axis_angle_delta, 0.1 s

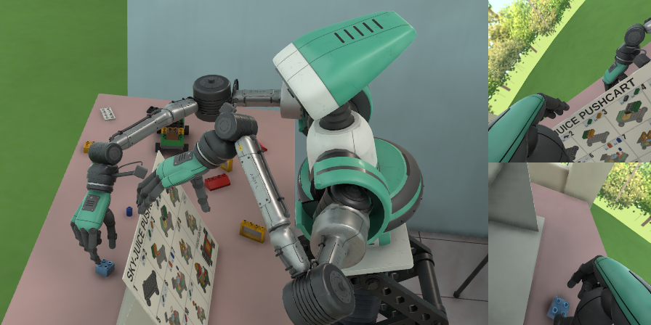R 583 131 62, -22 9 -97, 39 92 -1, 28, tips 15 17 124, 15 76 125, 7 43 74, -10 40 66, -22 40 60. L 416 269 322, 0 0 -100, -100 0 0, 96, tips 15 12 123, 21 -106 124, 4 -106 125, -12 -107 122, -28 -104 102. Base. Camera 310 1462 1251, -1 -82 -57, -100 -4 8

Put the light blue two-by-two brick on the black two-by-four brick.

right position: 0.0 0.0 -0.6; rotation: 0.26 -0.85 -0.46 0.1; gripper: 2.8; thumb: 0.0 0.0 0.0; middle: 0.0 0.0 0.0; ring: 0.0 0.0 -0.1; little: 0.0 0.0 0.0
left position: 0.0 0.0 0.0
base: 0.0 0.0 0.0
